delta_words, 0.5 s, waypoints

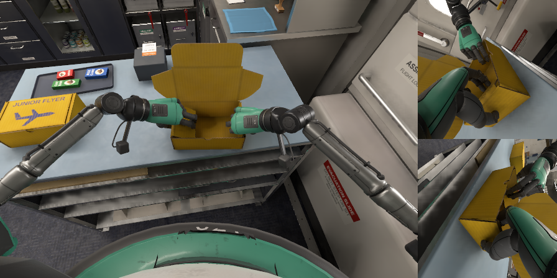R 100 523 382, 2 81 59, -100 4 -1, 4, tips 13 36 123, 23 55 124, 5 55 123, -10 43 54, -22 42 51. L -89 505 376, 21 90 38, -98 22 3, 52, tips 15 -14 124, 24 -84 125, 6 -80 125, -10 -41 63, -21 -40 57. Base. Head 4 56. Camera 557, 0 84 54, 100 0 0

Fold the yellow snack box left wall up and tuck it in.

R right 1 down 20 near 2 tipnear 1 close 4t505526488i499491496m500492496r500500501l500500500 L left 4 down 9 away 5 tipaway 8 ccw 1 tipleft 8 close 16t500490499i499508499m500506500r500500500l500500499 B500500500
